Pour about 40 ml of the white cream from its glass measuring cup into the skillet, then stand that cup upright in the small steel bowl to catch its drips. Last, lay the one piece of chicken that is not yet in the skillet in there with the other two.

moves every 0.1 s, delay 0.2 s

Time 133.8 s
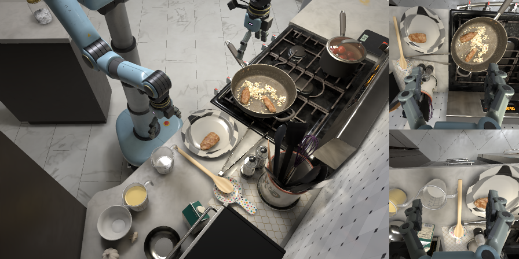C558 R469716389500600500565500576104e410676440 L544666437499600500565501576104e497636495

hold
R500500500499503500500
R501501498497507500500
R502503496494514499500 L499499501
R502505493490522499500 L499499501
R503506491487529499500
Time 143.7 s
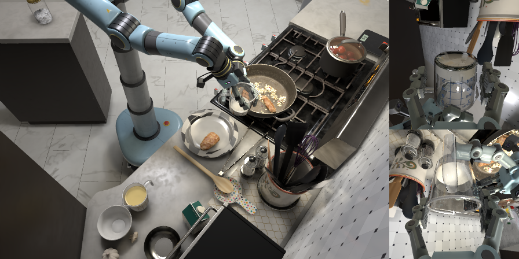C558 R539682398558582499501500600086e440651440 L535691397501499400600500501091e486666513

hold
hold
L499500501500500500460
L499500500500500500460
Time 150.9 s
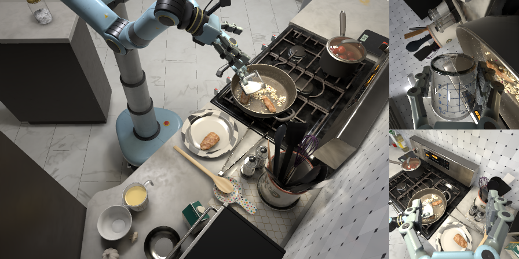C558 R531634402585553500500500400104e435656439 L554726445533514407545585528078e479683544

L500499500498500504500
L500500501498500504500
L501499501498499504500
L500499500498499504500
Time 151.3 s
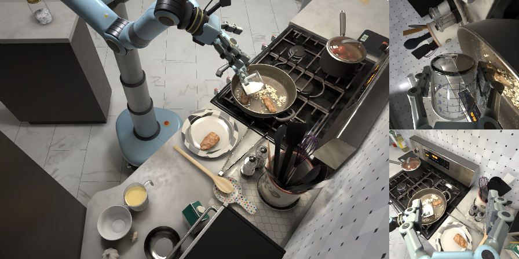C558 R531634402585553500500500400104e435656439 L554726445533514407539588527078e480683543

L500499500498499504500
L500499500499500504500
L501499500499500504500
L501498500498499504500
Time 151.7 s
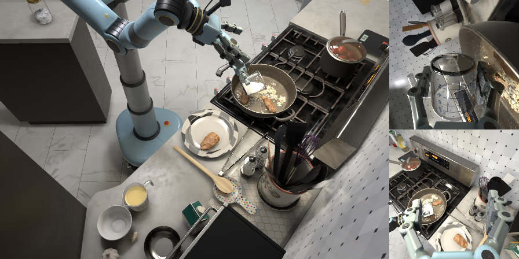C558 R531634402585553500500500400104e435656439 L555727445533514407533591525078e480683543

L501498501498499504500
L500498501498499504500
L500498501499499504500
L501498500499499504500
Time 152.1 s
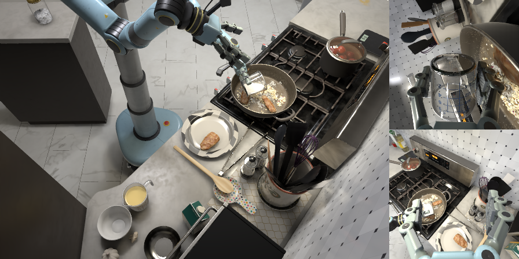C558 R531634402585553500500500400104e435656439 L555726445533514407528593524078e481683543

L501498500498500504500
L501497500498500504500
L501498501498499503500
L500498501499499502500
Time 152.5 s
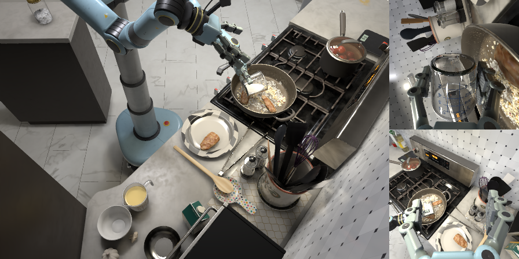C558 R530634402585553500500500400104e435656439 L556726445533514407522595522078e481682543

hold
L499498500500500501500
hold
hold
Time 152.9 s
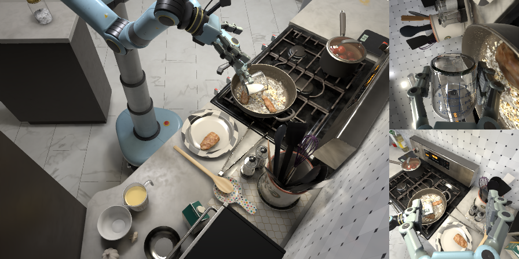C558 R530634402585553500500500400104e435656439 L556726445533514407519596521078e481682543

hold
hold
hold
hold
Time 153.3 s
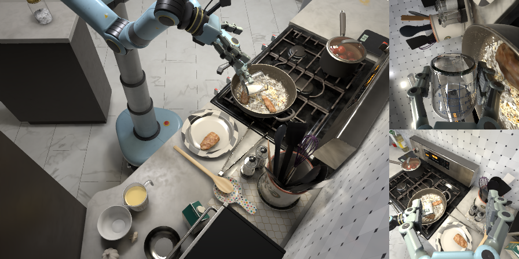C558 R531634402585553500500500400104e435656439 L556726445533514407518596521078e481682543

hold
hold
hold
hold
